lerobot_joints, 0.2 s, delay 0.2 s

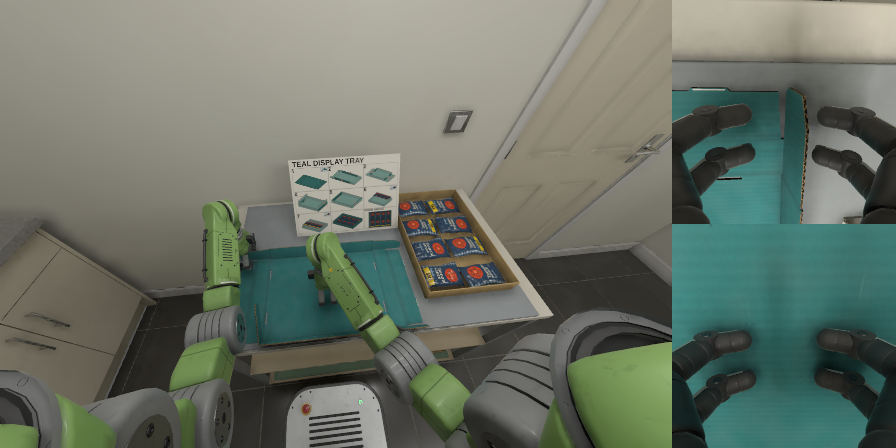R joints -28 -14 58 60 134 129 -20, 437 -5 9, 0 1 -100, -100 -3 0, 47, tips 19 -31 131, 18 32 130, -18 33 130, -18 -32 130. L joints 9 11 38 57 135 127 -53, 577 273 34, 6 0 -100, 100 1 6, 48, tips 18 32 131, 18 -32 131, -18 -32 131, -18 32 131. Torso joints 750. Base. Camera 107 -7 743, 65 -6 -76, -9 -100 0
{"right_j1.pos": -28.0, "right_j2.pos": -14.5, "right_j3.pos": 58.2, "right_j4.pos": 59.5, "right_j5.pos": 133.7, "right_j6.pos": 129.4, "right_j7.pos": -20.0, "right_grip.pos": 37, "right_thumb_x.pos": 18.5, "right_thumb_y.pos": -31.1, "right_thumb_z.pos": 130.6, "right_index_x.pos": 18.4, "right_index_y.pos": 32.0, "right_index_z.pos": 130.2, "right_middle_x.pos": -18.4, "right_middle_y.pos": 32.6, "right_middle_z.pos": 130.4, "right_ring_x.pos": -18.4, "right_ring_y.pos": -31.6, "right_ring_z.pos": 130.2, "left_j1.pos": 8.8, "left_j2.pos": 11.0, "left_j3.pos": 38.0, "left_j4.pos": 56.6, "left_j5.pos": 135.1, "left_j6.pos": 127.4, "left_j7.pos": -53.4, "left_grip.pos": 38, "left_thumb_x.pos": 18.5, "left_thumb_y.pos": 31.8, "left_thumb_z.pos": 130.8, "left_index_x.pos": 18.4, "left_index_y.pos": -31.8, "left_index_z.pos": 130.8, "left_middle_x.pos": -18.4, "left_middle_y.pos": -31.5, "left_middle_z.pos": 131.0, "left_ring_x.pos": -18.4, "left_ring_y.pos": 31.8, "left_ring_z.pos": 130.6, "t1.pos": 749.5, "forward.pos": 0.0, "left.pos": 0.0, "turn_left.pos": 0.0}

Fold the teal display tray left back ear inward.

{"right_j1.pos": -28.3, "right_j2.pos": -14.8, "right_j3.pos": 55.9, "right_j4.pos": 60.3, "right_j5.pos": 135.2, "right_j6.pos": 126.6, "right_j7.pos": -17.7, "right_grip.pos": 51, "right_thumb_x.pos": 17.6, "right_thumb_y.pos": -33.1, "right_thumb_z.pos": 132.7, "right_index_x.pos": 18.4, "right_index_y.pos": 46.3, "right_index_z.pos": 135.5, "right_middle_x.pos": -18.4, "right_middle_y.pos": 30.7, "right_middle_z.pos": 133.3, "right_ring_x.pos": -18.4, "right_ring_y.pos": -33.6, "right_ring_z.pos": 132.2, "left_j1.pos": 8.9, "left_j2.pos": 0.0, "left_j3.pos": 42.6, "left_j4.pos": 64.8, "left_j5.pos": 133.7, "left_j6.pos": 129.9, "left_j7.pos": -55.0, "left_grip.pos": 38, "left_thumb_x.pos": 18.5, "left_thumb_y.pos": 31.8, "left_thumb_z.pos": 130.8, "left_index_x.pos": 18.4, "left_index_y.pos": -31.2, "left_index_z.pos": 130.5, "left_middle_x.pos": -18.4, "left_middle_y.pos": -31.5, "left_middle_z.pos": 131.1, "left_ring_x.pos": -18.4, "left_ring_y.pos": 31.5, "left_ring_z.pos": 130.7, "t1.pos": 748.4, "forward.pos": 0.0, "left.pos": 0.0, "turn_left.pos": 0.0}
